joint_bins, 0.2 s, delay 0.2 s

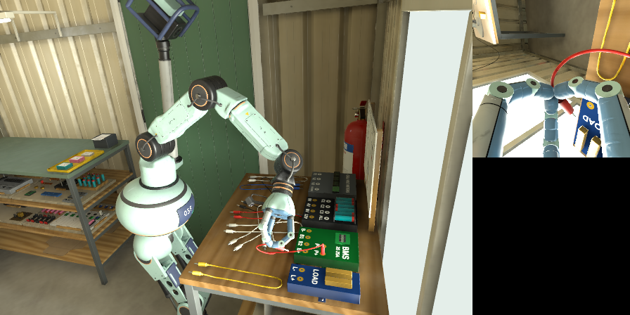R joints 15 43 84 -60 57 -35, 530 -340 143, -8 -75 -66, 47 55 -69, 0, tips 0 -5 133, 9 7 133, -6 3 134. Torso joints 299. Base. Camera 714 -1019 711, -33 86 -39, 94 32 -9

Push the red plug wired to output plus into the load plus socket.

125 139 118 110 134 90 0 128 128 128 128 128 128 128 128 128 128 128 128 128
